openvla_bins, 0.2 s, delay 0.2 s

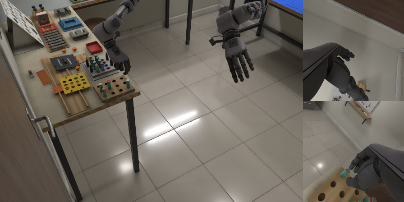R -145 -159 1425, 3 73 69, 72 46 -52, 21, tips 15 29 124, 22 65 126, 5 65 125, -11 40 66, -27 38 59. L 332 -99 1043, 40 90 17, 33 -32 89, 96, tips 15 12 123, 26 -105 124, 5 -106 125, -16 -106 122, -40 -102 103. Base. Camera 1778, -2 -73 -69

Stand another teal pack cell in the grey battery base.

129 133 131 128 130 132 56 128 128 128 128 128 128 128 128 128 128 128 128 128 128 128 128 128 128 128 128 128 255 128 128 128 128 128 128 128 128 128 128 128 128 128 128 128 128 128 128
